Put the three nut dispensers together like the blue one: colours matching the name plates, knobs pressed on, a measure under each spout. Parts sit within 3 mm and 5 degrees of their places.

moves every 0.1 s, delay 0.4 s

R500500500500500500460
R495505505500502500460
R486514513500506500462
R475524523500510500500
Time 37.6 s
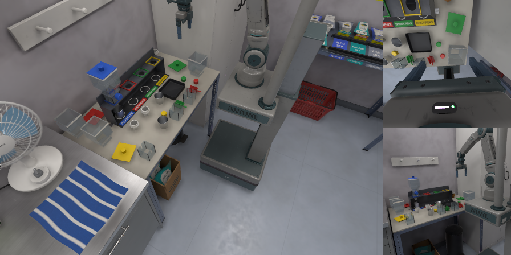C553 R491662536500600500543500590110e562568495

R466532531500513500500
R463536535500515500500
R461538536500516500500
R461538536500516500500
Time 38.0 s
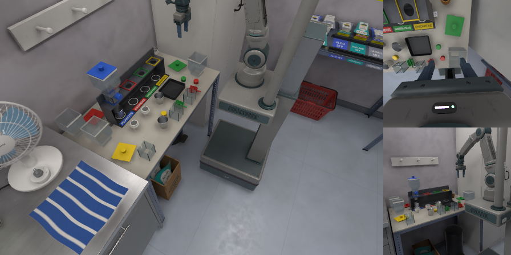C553 R487665539500600500548500588064e558569497

R461538536501516501500
R461538536501516501500
R460538536500516501500
R460538536500516500500
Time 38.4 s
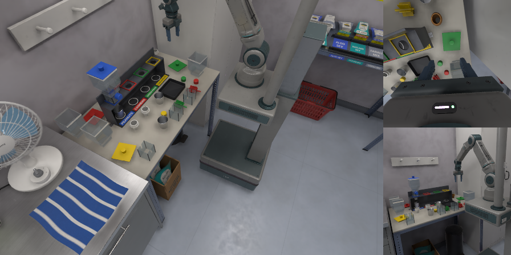C553 R472681554501600500566500575064e538579507

R461538536501516500500
R463535533501515501500
R467531530501513501500
R474524524500510501500
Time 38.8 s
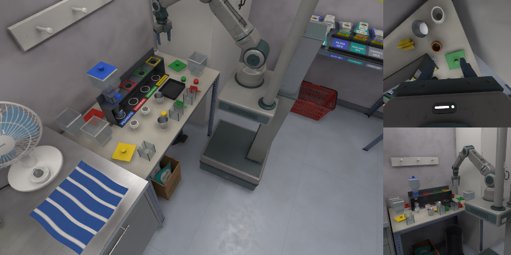C553 R455697569500600499582500557064e520598518

R481517516500507501500
R489510511501505501500
R493506506
R496503503500501500500
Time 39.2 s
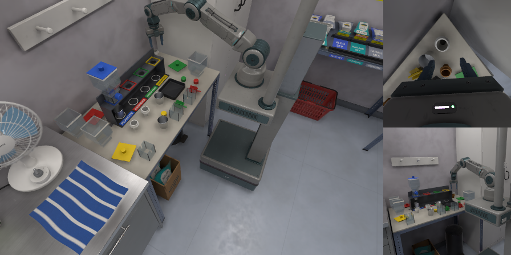C553 R441712582501600500592499539064e507624529

R498501502
hold
hold
R500501500
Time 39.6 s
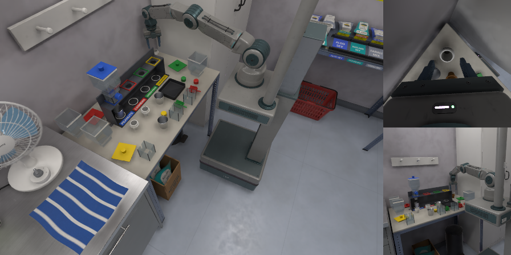C553 R436716586500600500594500534064e505638534

R500509501
R500517502500501500500
R500520502
R500517501
R500511500
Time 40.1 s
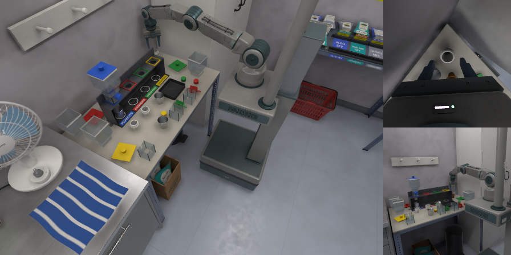C553 R436716587500600500594500533064e505640535

R500506500
hold
hold
R500499500500500501470
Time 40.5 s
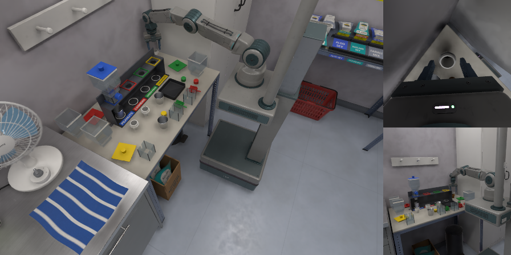C553 R436723588500600500595500533064e504645536

hold
hold
hold
hold
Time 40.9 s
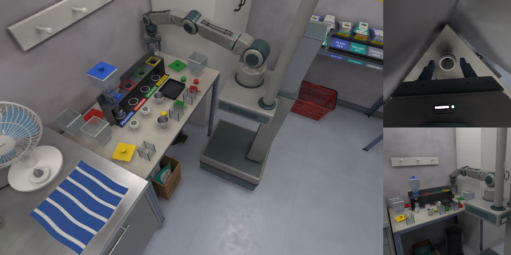C553 R436725588500600500595500533064e504646536

R501500500500500500494
hold
hold
hold
R503486498
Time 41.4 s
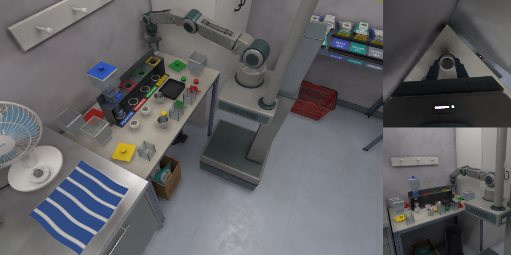C553 R436725588499600500595501533038e504645536

R507472495
R517464487
R528467479
R532463472500499499500
R531457468500498499500
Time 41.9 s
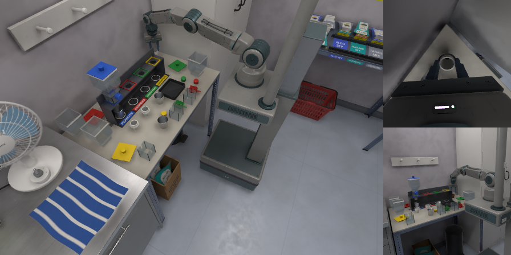C553 R436723587500600500595501533038e504642535

R527453465500497499500
R523451464500497499500
R514456458499496499500
R503465450499495499500
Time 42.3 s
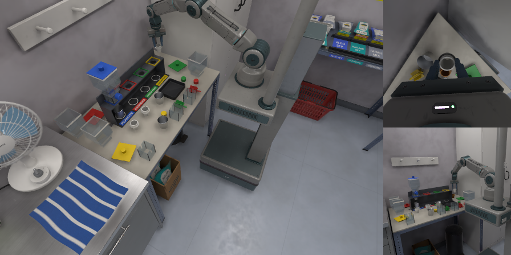C553 R446708579499600500594501533038e510617527

R492481444500493499500
R482495442500492500500
R477506447500492500500
R477512454500494500500
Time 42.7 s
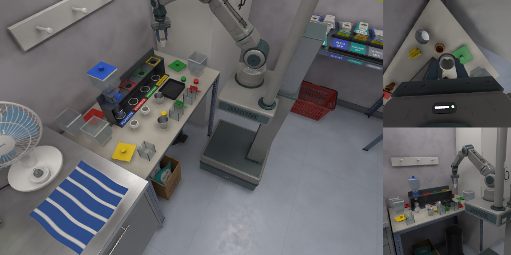C553 R455688564499600500593501538038e520595514

R480512465499495500500
R486509476499496500500
R492506486
R495503491
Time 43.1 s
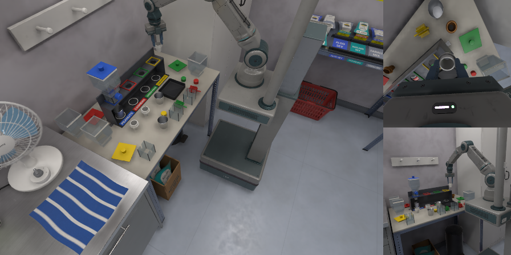C553 R449684540500600500588500548038e521590503

R497501495500499500500
R498501498
hold
R500500500
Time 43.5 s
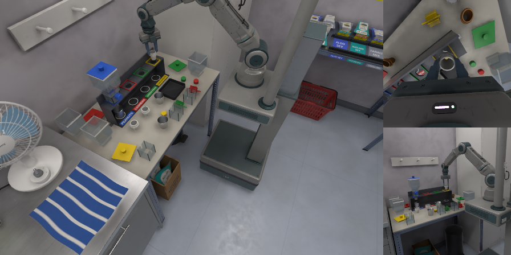C553 R443689528500600500585500552038e517593499

hold
hold
R500510500
R500519500501500501500
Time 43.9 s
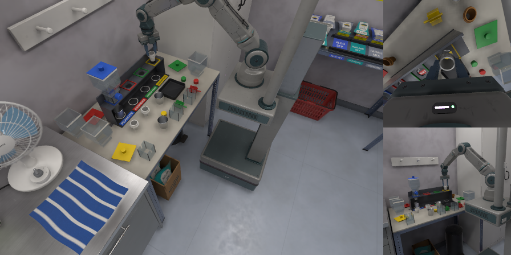C553 R442689527500600500585500553038e517594498

R500523500
R500520500
R500516500
R500511500
R500506500
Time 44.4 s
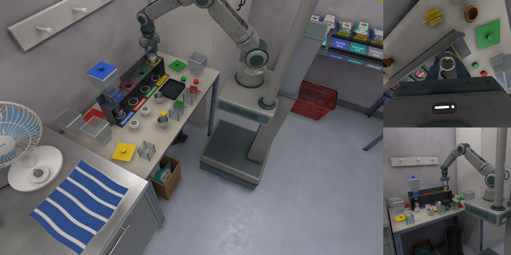C553 R442694527499600500585500553038e516595498

R500503500
hold
hold
R500501500500500500512
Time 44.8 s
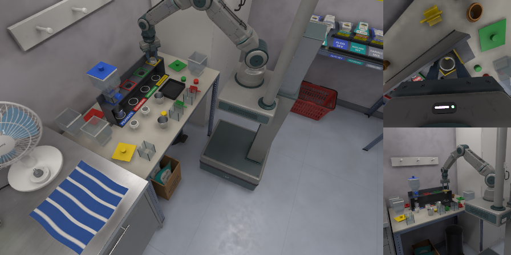C553 R442701527499600501585500553038e513597499

hold
hold
hold
R500492500
R500479498
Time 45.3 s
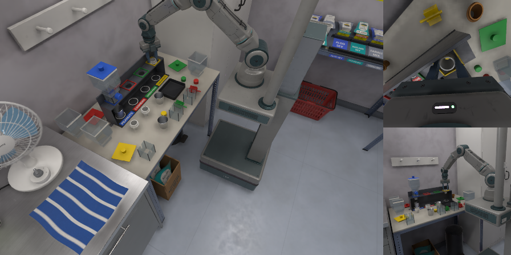C553 R442701527499600500585501553049e513597499

R499473486
R498479466
R496489448
R495497438500499500500
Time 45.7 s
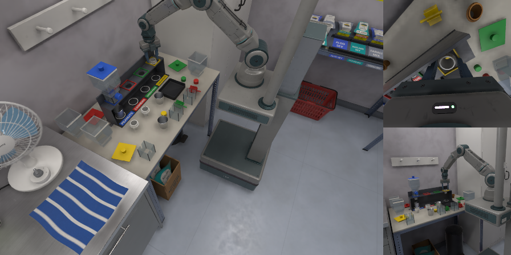C553 R442699527499600500585500553050e513597499

R495504435500499500514
R495510435500499499500e496504467
R495517437500499499500
R495522438500499500500
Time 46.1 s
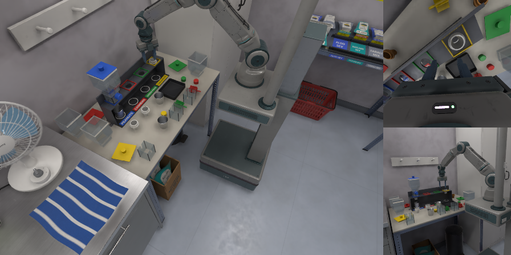C553 R440691511499600500585501553050e517592492

R496527440
R496530442499499500500
R496531446
R496529453500499500500
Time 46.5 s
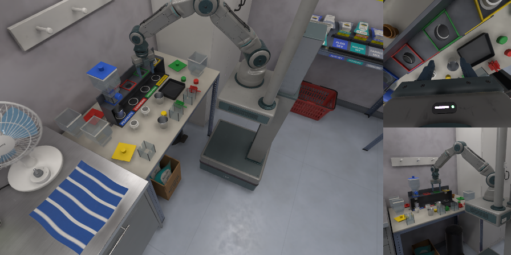C553 R438697483500600501584500555064e516594479

R497523463
R498516474
R499510485
R499506491
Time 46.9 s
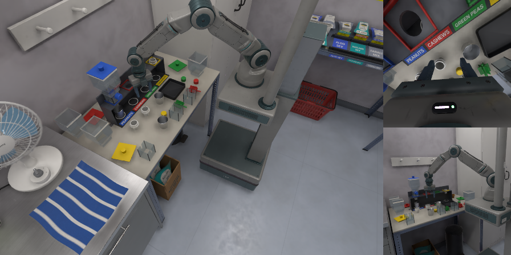C553 R436709459500600500583500555064e511601467

R499503495
R500502498
hold
R501500500
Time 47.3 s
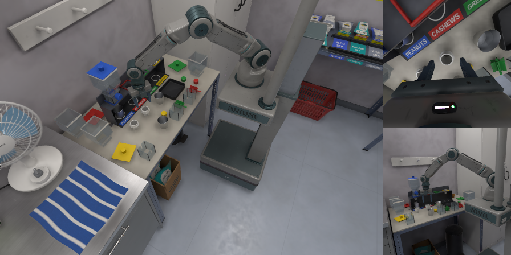C553 R436716449500600500583500556064e508607460

hold
hold
hold
R501509500
R502517500
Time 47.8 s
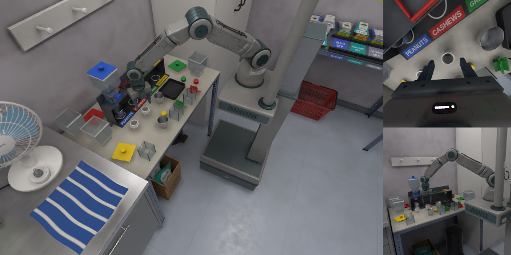C553 R436716448500600500583500556064e508608459

R502520500
R501516500
R501511500
R500505500
R500501500
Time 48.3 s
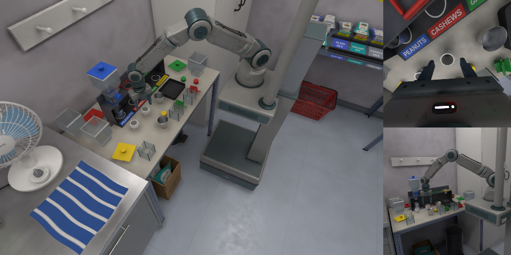C553 R436720448500600500583500556064e507610459

hold
R500500500500500500470
hold
hold
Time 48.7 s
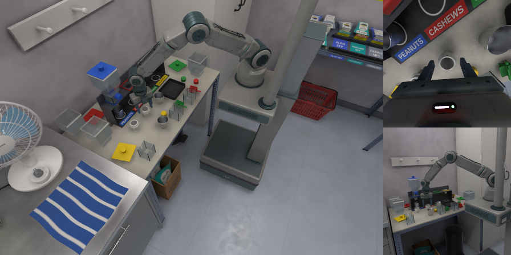C553 R436725448500600500583500556064e506612459

hold
hold
R500500500500500500493
R500500500500500500504
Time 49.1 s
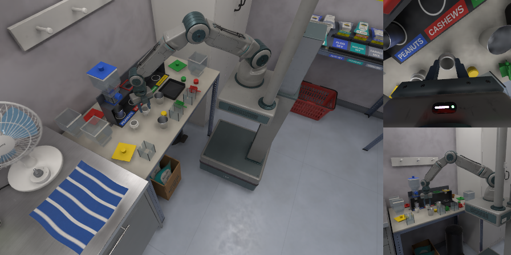C553 R436725448500600500583500556039e506612459

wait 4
R500486502
R499470506
R498456515
R497450525
R495447531
R494448534500501500500
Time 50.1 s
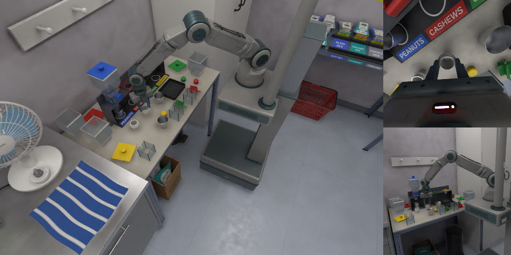C553 R436721448500600500583500556039e506611459

R493452539
R493459545
R492472552500501500500
R491486556
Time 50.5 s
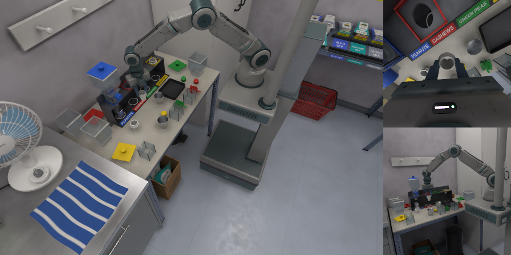C553 R434700459500600500583500556039e512601465

R490500553500501500500
R492508546500501500500
R495511533
R496508522
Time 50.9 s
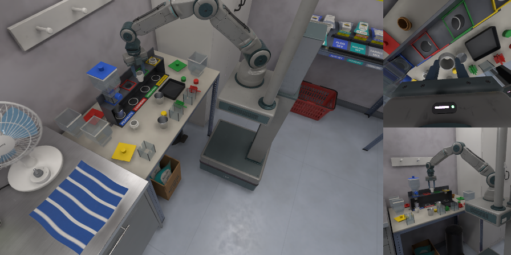C553 R431685479499600500584500555039e515595475

R498506513
R499504508
R499502504
hold
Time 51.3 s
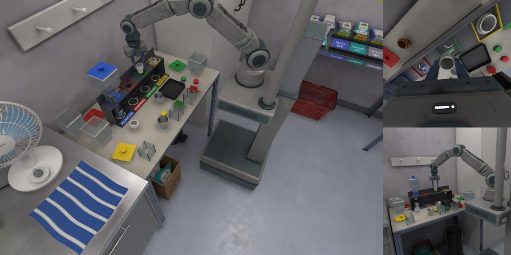C553 R428688496500600500584500554039e511598484

R500500500
hold
hold
R500510500
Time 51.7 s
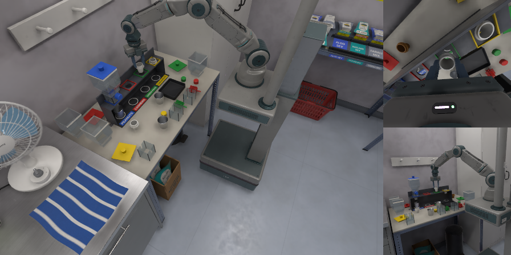C553 R428689500499600500584500554039e510600486

R500519500
R500523500
R500520501
R500515501
R500511500
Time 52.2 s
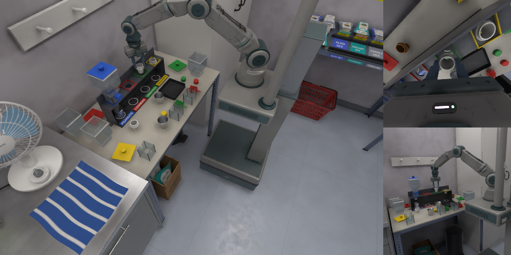C553 R428692499499600500584500554039e509600486

R501507500
R500503500
R500501500
hold
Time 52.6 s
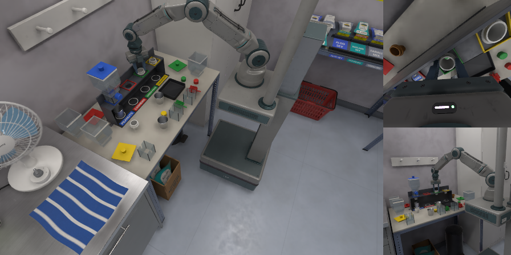C553 R427700500499600500584500554039e507603486

hold
R500501500500501500511
hold
R500501500500500500500
hold
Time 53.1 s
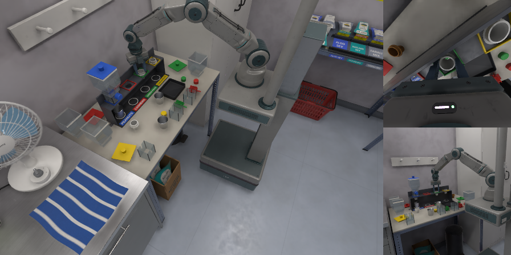C553 R428701500500600500584500554039e506604486

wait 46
R500493499
R501479498
R503473485500498500500
R507479466500496500500
R510489449500494500500
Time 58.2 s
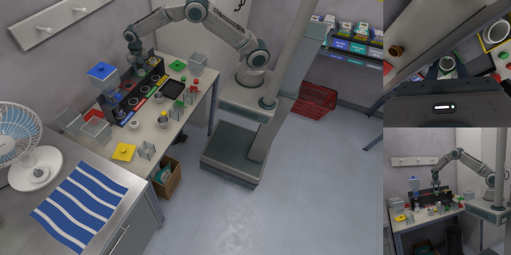C553 R428701500500600500585500553041e506604486

R512496439500493500500
R512501436500492500514
R510505434500492500500
R505511435500493499500
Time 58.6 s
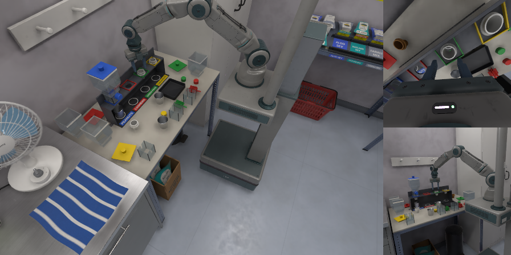C553 R429692493500600500583500556050e510599483

R500517437500493499500
R494524440500493500500
R489531443500494500500
R485534450500495500500
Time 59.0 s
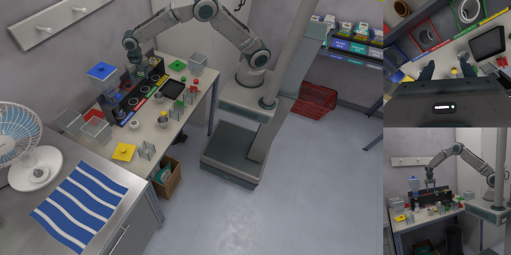C553 R434692466499600500576500565064e514596471

R483534459499496500500
R486528469499496501500
R490520479
R493512487
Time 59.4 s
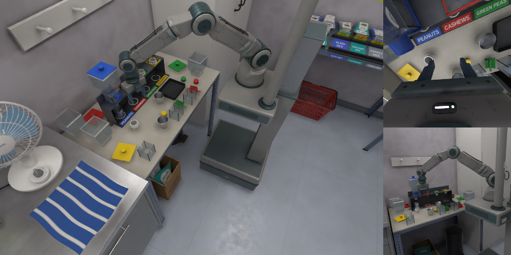C553 R432702440500600501570499572064e510606459

R495507493
R497504497500499500500
R499502499
hold
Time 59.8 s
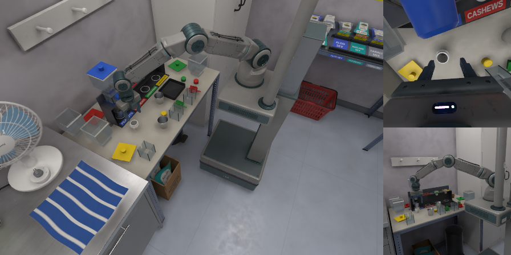C553 R426714426500600500566500575064e503621452

R500500500
hold
hold
R500508500
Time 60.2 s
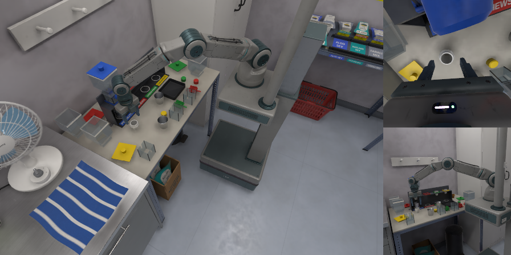C553 R425717424500600501565500576064e502625451

R500517499
R500520499
R500517499
R500510500
R500505500
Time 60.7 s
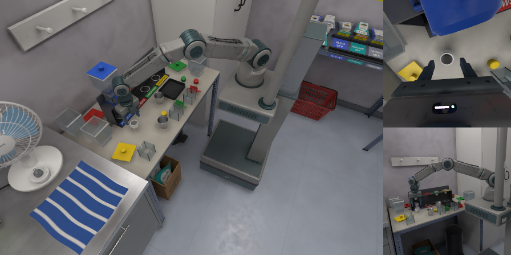C553 R425719423500600500565500576064e502626450

hold
hold
R500500501500500500470
hold
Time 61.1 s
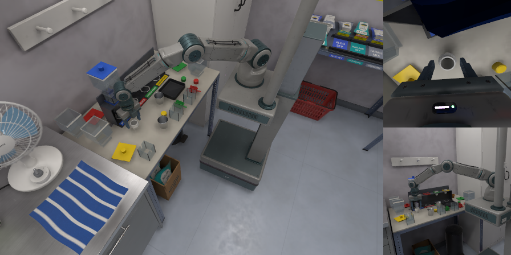C553 R424725423500600500565500576064e500630450

hold
hold
hold
R501500500500500500493
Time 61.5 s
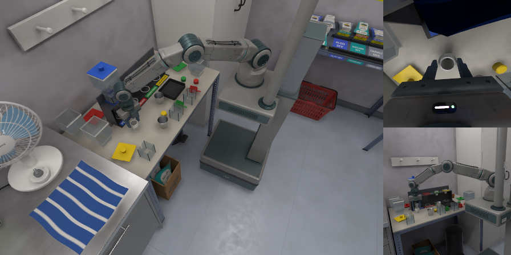C553 R424725423500600500565500576039e500630450

R501500500500500500504
R500500500
hold
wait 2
R501487503
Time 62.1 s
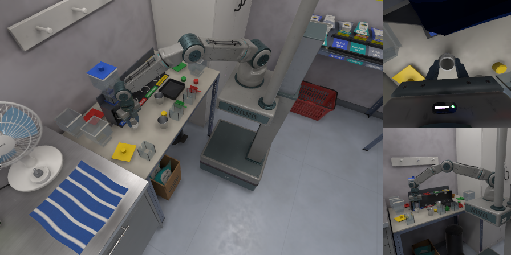C553 R425725423500600500565500576039e500630450

R504473508
R509463522500501500500
R515463536
R519464545
R521465548500501500500
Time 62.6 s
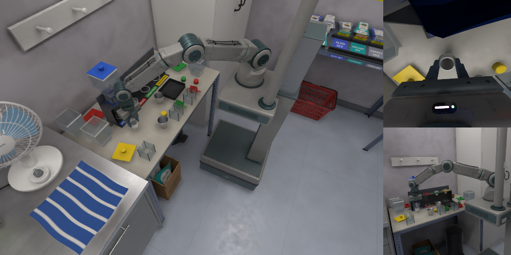C553 R425724423500600500565500576039e501629450

R519465549
R516466549500501499500
R510465549
R502465548500501499500
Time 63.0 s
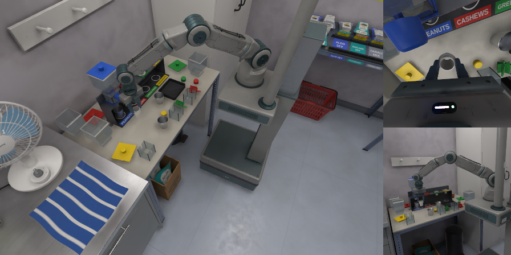C553 R430708437500600500566500575039e507611457

R484470542
R466480534500501500500
R457496521
R458507509
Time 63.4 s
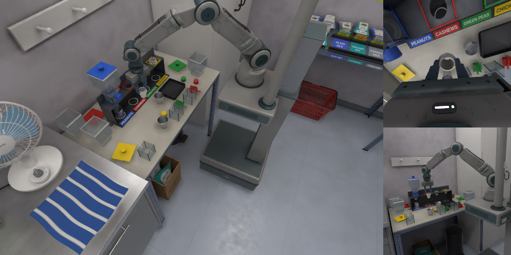C553 R437694458500600500567500574039e515596469

R467511502
R478511500
R487507500
R492504499
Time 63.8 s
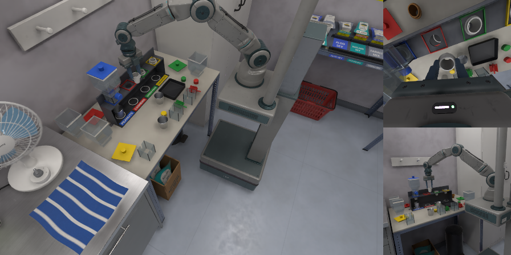C553 R425685472500600500568500573039e510601476

R496502499
hold
R500500500
hold
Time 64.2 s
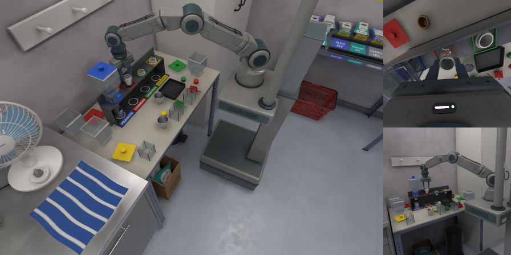C553 R415689473500600500568500573039e501613477

hold
R499509501
R499518501
R499523501
R500520500500500501500
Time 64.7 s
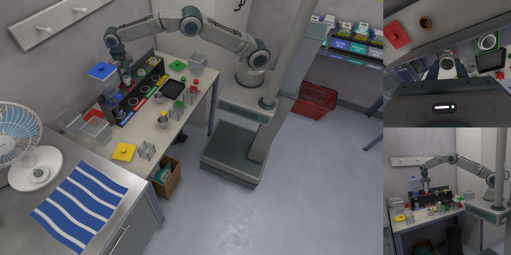C553 R413690473500600500568500573039e500615477

R500515500
R500510500
R500506500
R500503500
